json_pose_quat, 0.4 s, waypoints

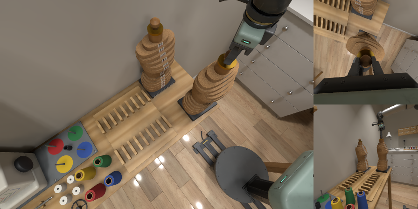R 596 113 404, 0 0 -100, 40 -92 0, 32. Base. Camera 505 450 756, 28 -19 -94, -61 -79 -2
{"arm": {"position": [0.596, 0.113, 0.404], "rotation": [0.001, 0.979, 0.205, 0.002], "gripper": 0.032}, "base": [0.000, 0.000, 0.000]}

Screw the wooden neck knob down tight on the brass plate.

{"arm": {"position": [0.596, 0.114, 0.405], "rotation": [-0.002, 0.909, 0.416, 0.001], "gripper": 0.046}}
